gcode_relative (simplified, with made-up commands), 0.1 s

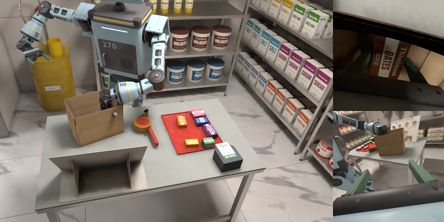R 229 -507 232, 39 91 -17, 92 -39 0, 96. L 458 100 36, 0 0 -100, 75 -66 0, 83. Base. Camera 1545 739 1124, -76 -20 -61, -30 95 6

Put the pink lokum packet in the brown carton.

T2 G91 G1 X-0.1 Y0.0 Z13.6
